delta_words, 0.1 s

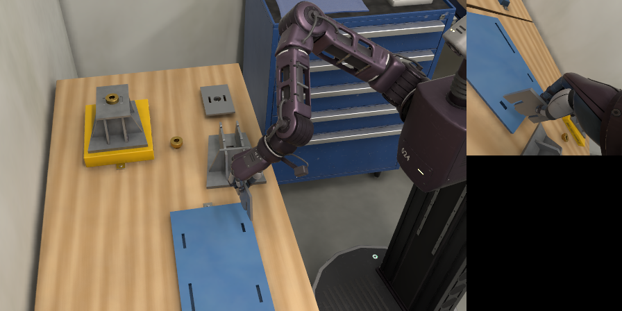R 39 891 781, -8 97 21, -93 0 -35, 1, tips 12 31 104, 18 44 106, 5 45 105, -8 35 48, -18 35 43. Base. Camera 1041, 1 71 70, 100 -2 0

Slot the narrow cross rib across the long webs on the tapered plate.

R left 3 up 19 away 29 ccw 10 close 1t503520491i498486494m499491495r500500500l500501500 B500500500
